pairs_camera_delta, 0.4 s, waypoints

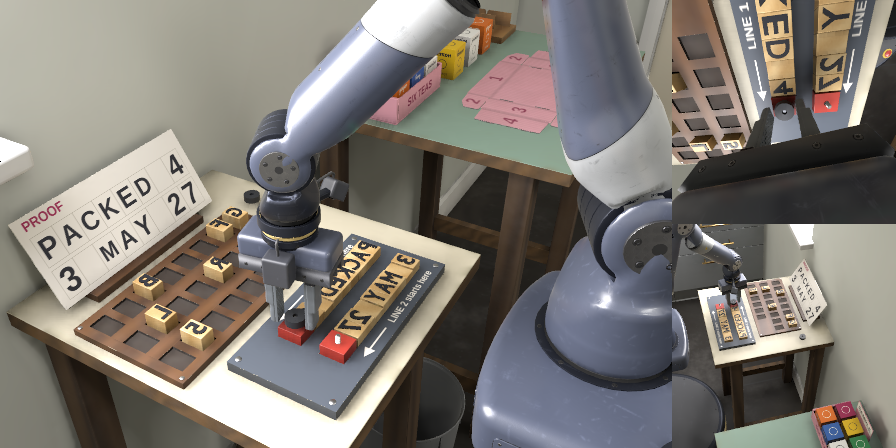R -50 108 828, 1 82 58, 94 19 -28, 34. Base. Camera 607, -1 -82 -57

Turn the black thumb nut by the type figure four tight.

position x=+0 y=+0 z=+1 rotation rx=-0.5 ry=-42.1 rz=-29.6 | base forward=+0 left=+0 turn_left=+0.0
